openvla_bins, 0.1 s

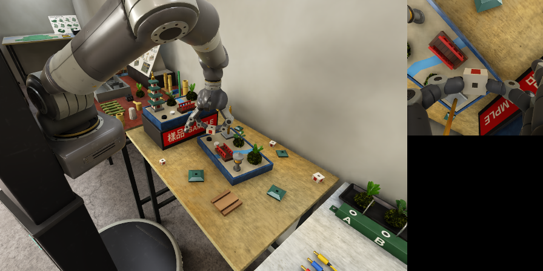R 32 -26 841, -1 84 54, -96 -16 24, 32, tips 0 -29 158, 30 98 175, 0 26 160, -30 98 175. Base. Camera 581, 0 -83 -56

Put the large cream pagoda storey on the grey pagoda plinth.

138 110 130 126 108 114 28 128 128 128 128 127 128 128 128 128 128 128 128 128 128 128
